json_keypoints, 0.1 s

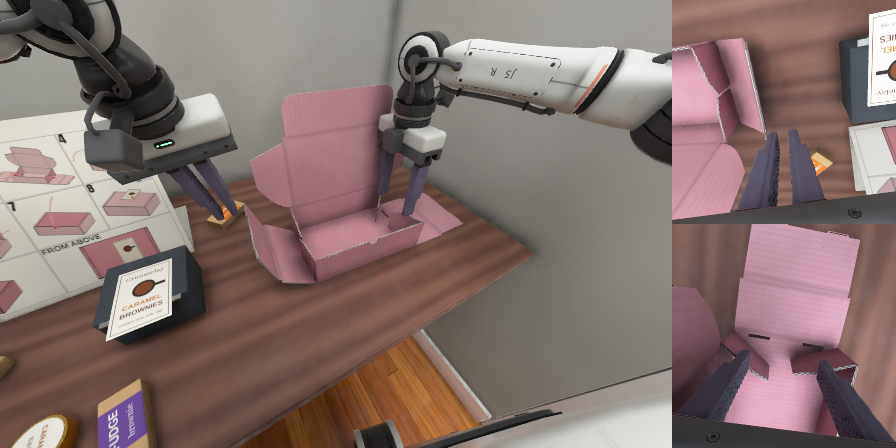R 520 -241 81, -2 -1 -100, -97 -23 2, 79. L 474 98 151, 29 -7 -95, -20 97 -14, 12. Base. Head -13 43. Camera 149 -18 386, 71 -16 -68, -22 -97 0
{"right": {"points": [522.2, -240.2, 201.4, 568.7, -229.6, 80.6, 472.0, -252.4, 82.2]}, "left": {"points": [439.3, 107.1, 265.8, 470.7, 113.7, 149.1, 477.1, 82.8, 153.4]}, "base": [0.0, 0.0, 0.000], "head": [-0.226, 0.751]}

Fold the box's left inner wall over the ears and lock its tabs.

{"right": {"points": [523.4, -240.3, 189.1, 567.7, -229.7, 67.4, 470.6, -253.0, 71.0]}, "left": {"points": [434.2, 138.6, 215.5, 479.7, 143.7, 101.1, 490.4, 91.2, 116.6]}, "base": [-0.1, 0.0, 0.000]}
